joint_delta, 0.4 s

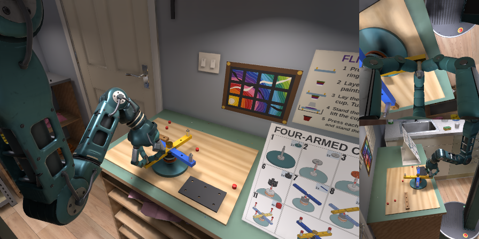R joints -40 -9 129 -39 -103 -123, 314 107 95, 0 0 -100, -84 54 0, 10, tips 0 -13 135, 12 7 135, -12 7 136. Torso joints 751. Base. Camera 115 -361 547, 51 70 -50, 80 -59 -1

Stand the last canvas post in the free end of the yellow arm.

R500500500500500500508t500496500i504502500m496502500 B500500500
